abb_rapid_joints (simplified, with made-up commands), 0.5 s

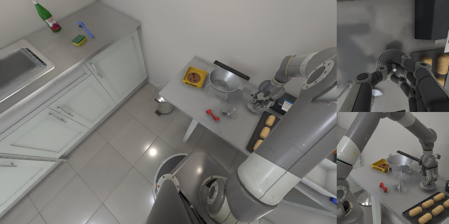R joints -19 38 -8 90 -19 63 86, 648 106 913, 0 -12 -99, 1 -99 12, 9, tips 0 -13 175, 30 7 176, 0 19 178, -30 5 176. Torso joints 730. Camera -18 202 1577, 29 32 -90, 74 -67 0
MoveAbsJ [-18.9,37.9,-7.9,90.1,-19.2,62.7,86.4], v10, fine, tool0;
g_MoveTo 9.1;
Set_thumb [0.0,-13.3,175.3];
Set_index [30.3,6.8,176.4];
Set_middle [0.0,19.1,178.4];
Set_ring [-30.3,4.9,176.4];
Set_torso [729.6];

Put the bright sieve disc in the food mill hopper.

MoveAbsJ [-23.7,30.5,-7.7,85.6,-25.6,77.1,80.1], v300, fine, tool0;
g_MoveTo 0.0;
Set_thumb [0.0,-7.2,172.3];
Set_index [30.3,6.4,176.2];
Set_middle [0.0,11.7,176.3];
Set_ring [-30.3,4.5,176.3];
